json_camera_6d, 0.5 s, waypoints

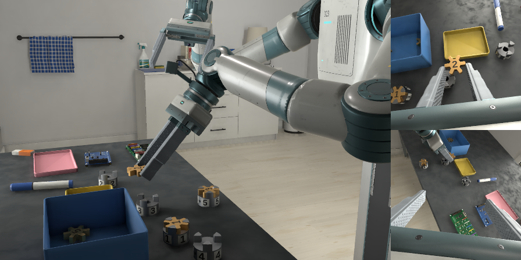R -53 -180 1100, -25 81 -53, -97 -18 19, 128. L -101 79 804, -61 79 -1, -31 -22 93, 43. Camera 345, 0 -97 -23
{"right": {"position": [-0.053, -0.180, 1.100], "rotation": [-0.055, -0.563, -0.825, -0.966, -0.180, 0.187], "gripper": 0.128}, "left": {"position": [-0.101, 0.079, 0.804], "rotation": [-0.732, -0.566, -0.379, -0.307, -0.223, 0.925], "gripper": 0.043}}

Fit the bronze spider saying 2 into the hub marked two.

{"right": {"position": [-0.053, -0.180, 1.101], "rotation": [-0.055, -0.564, -0.824, -0.966, -0.179, 0.187], "gripper": 0.128}, "left": {"position": [-0.175, 0.053, 0.901], "rotation": [-0.717, -0.560, -0.415, -0.357, -0.216, 0.909], "gripper": 0.037}}
